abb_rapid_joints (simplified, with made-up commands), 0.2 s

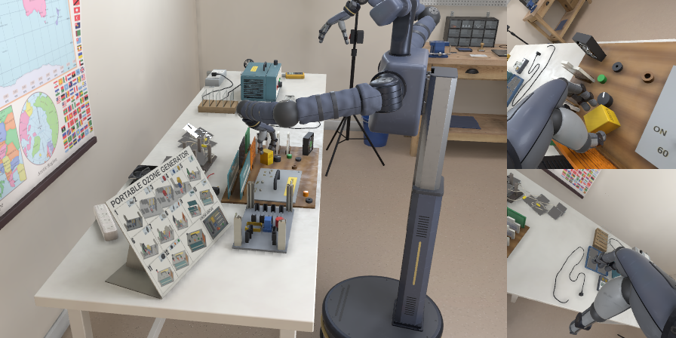R joints 41 123 -12 118 117 -69 19, 362 -411 441, 0 0 -100, 100 0 0, 96, tips 15 -12 123, 21 106 124, 4 106 125, -13 107 122, -28 104 102. L joints 79 23 -96 69 122 -67 -80, 537 40 72, 0 0 -100, 43 90 0, 43, tips 15 -18 125, 23 -76 125, 6 -76 125, -10 -40 66, -21 -39 60. Torso joints 819. Base. Camera -45 1949 909, 29 -86 -42, -95 -32 0
T_ROB_R: MoveAbsJ [40.5,123.3,-11.8,118.5,117.4,-69.1,18.8], v10, fine, tool0;
T_ROB_R: g_MoveTo 96.0;
T_ROB_R: Set_thumb [14.9,-12.0,123.1];
T_ROB_R: Set_index [21.1,105.6,124.2];
T_ROB_R: Set_middle [3.9,106.3,125.3];
T_ROB_R: Set_ring [-12.6,106.7,121.6];
T_ROB_R: Set_little [-28.2,104.4,102.2];
T_ROB_L: MoveAbsJ [79.2,22.9,-96.1,68.8,121.8,-66.8,-80.5], v10, fine, tool0;
T_ROB_L: g_MoveTo 43.1;
T_ROB_L: Set_thumb [14.9,-17.7,124.6];
T_ROB_L: Set_index [23.3,-75.7,125.3];
T_ROB_L: Set_middle [6.1,-75.9,125.4];
T_ROB_L: Set_ring [-9.6,-40.0,66.2];
T_ROB_L: Set_little [-21.4,-39.0,59.8];
Set_torso [819.4];
Set_base [0.0,0.0,0.0];

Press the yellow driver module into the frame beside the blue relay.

T_ROB_R: MoveAbsJ [40.5,123.3,-11.6,118.4,117.5,-69.2,18.7], v10, fine, tool0;
T_ROB_L: MoveAbsJ [77.9,22.2,-96.6,67.4,121.6,-65.9,-81.9], v100, fine, tool0;
T_ROB_L: Set_thumb [15.2,-17.6,123.8];
T_ROB_L: Set_index [23.5,-76.4,125.2];
T_ROB_L: Set_middle [6.1,-75.8,125.7];
T_ROB_L: Set_little [-21.3,-39.1,59.9];
